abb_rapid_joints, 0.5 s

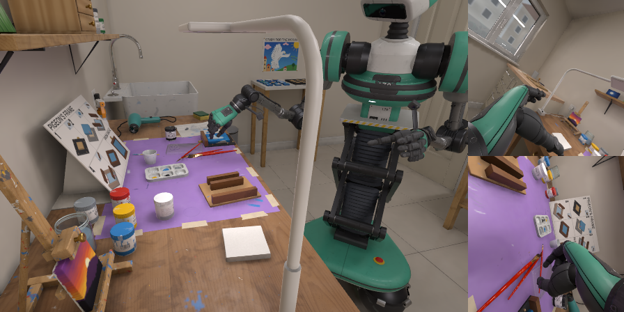R joints -3 17 38 121 6 -75 -22, 374 -569 839, -10 -51 -86, 97 -24 4, 11, tips 15 28 124, 15 65 125, 6 43 74, -9 40 66, -21 39 59. L joints -11 10 -21 130 -36 -15 105, 475 44 962, 65 -75 -12, -74 -58 -35, 96, tips 15 12 123, 21 -106 124, 4 -106 125, -13 -107 122, -28 -104 102. Torso joints 225. Base. Camera 1263 32 1223, -79 -46 -41, -50 87 1
T_ROB_R: MoveAbsJ [-3.1,17.5,38.0,120.8,6.2,-74.7,-22.3], vmax, fine, tool0;
T_ROB_R: g_MoveTo 11.3;
T_ROB_R: Set_thumb [15.1,28.0,124.4];
T_ROB_R: Set_index [15.0,65.3,125.3];
T_ROB_R: Set_middle [6.0,43.2,73.9];
T_ROB_R: Set_ring [-9.4,39.6,66.0];
T_ROB_R: Set_little [-20.8,38.7,59.2];
T_ROB_L: MoveAbsJ [-11.2,10.2,-20.9,130.3,-35.7,-14.7,105.0], vmax, fine, tool0;
T_ROB_L: g_MoveTo 96.0;
T_ROB_L: Set_thumb [15.1,12.0,123.1];
T_ROB_L: Set_index [21.1,-105.6,124.2];
T_ROB_L: Set_middle [4.0,-106.2,125.3];
T_ROB_L: Set_ring [-12.6,-106.9,121.5];
T_ROB_L: Set_little [-28.1,-104.4,102.2];
Set_torso [225.2];
Set_base [0.0,0.0,0.0];

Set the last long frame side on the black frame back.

T_ROB_R: MoveAbsJ [3.8,22.9,22.5,117.4,16.2,-72.4,-31.6], vmax, fine, tool0;
T_ROB_R: Set_thumb [14.9,28.1,124.3];
T_ROB_R: Set_index [15.1,65.1,125.3];
T_ROB_R: Set_middle [6.0,43.1,73.4];
T_ROB_R: Set_ring [-9.4,39.7,65.6];
T_ROB_R: Set_little [-20.6,38.7,59.3];
Set_base [0.0,-0.2,0.0];
